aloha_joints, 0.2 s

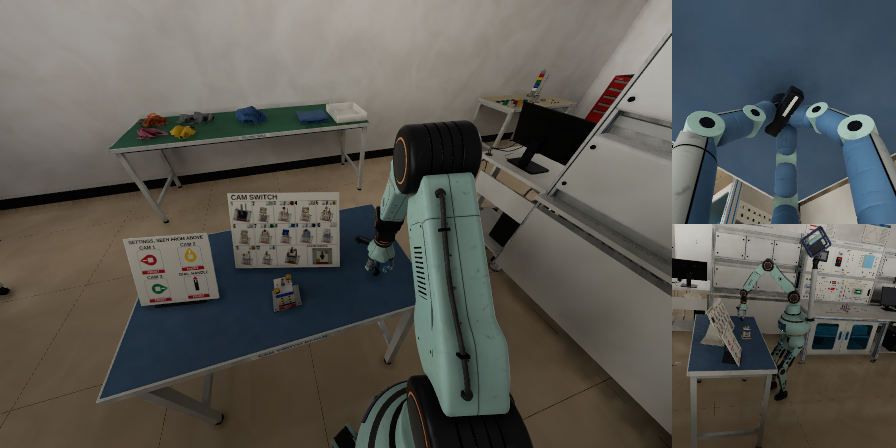R joints 32 36 111 8 27 52, 378 -250 52, 0 0 -100, -2 -100 0, 9, tips 0 -15 146, 9 8 145, -8 7 144. Torso joints 290. Base. Camera 41 163 748, 61 -41 -68, -56 -83 0
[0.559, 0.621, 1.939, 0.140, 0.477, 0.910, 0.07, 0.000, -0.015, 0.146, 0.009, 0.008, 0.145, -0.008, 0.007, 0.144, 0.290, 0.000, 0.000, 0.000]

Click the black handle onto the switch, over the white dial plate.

[0.525, 0.510, 1.956, 0.102, 0.568, 1.013, 0.00, 0.000, -0.002, 0.139, -0.002, -0.002, 0.138, 0.001, -0.001, 0.138, 0.290, 0.000, 0.000, 0.000]
